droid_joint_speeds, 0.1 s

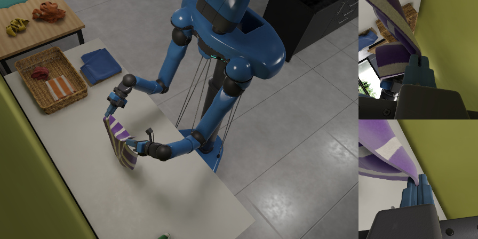R joints -4 16 124 7 -87 -71, 621 -145 1169, 78 19 -60, 63 -28 72, 3. L joints 7 28 102 61 -94 87, 626 84 1206, 35 -84 -41, 76 0 64, 3. Torso joints 762. Base. Camera 962 768 2554, -39 -40 -83, -79 60 8

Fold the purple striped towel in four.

[0.01, 0.36, -0.10, -0.15, -0.49, -0.51, 1.00, 0.01, -0.01, -0.19, -0.08, 0.16, -0.34, 0.99, 0.000, 0.000, 0.000, 0.00]
